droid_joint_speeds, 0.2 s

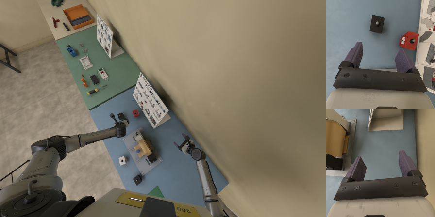R joints -19 10 -14 95 58 -39 110, 324 -98 960, 48 66 -58, 81 -59 0, 80. L joints 19 50 -75 91 -5 -62 -66, 386 380 940, 49 37 -79, 60 -80 0, 80. Torso joints 679. Base. Head 10 68. Camera 216 10 1803, 37 7 -93, 17 -98 0

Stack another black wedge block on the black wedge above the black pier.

[0.00, 0.00, 0.00, 0.00, 0.00, 0.00, 0.00, 0.15, -0.08, -0.22, 0.01, -0.72, -0.89, 0.27, 0.45, 0.15, 0.000, 0.000, 0.000, 0.00, 0.00, 0.00]
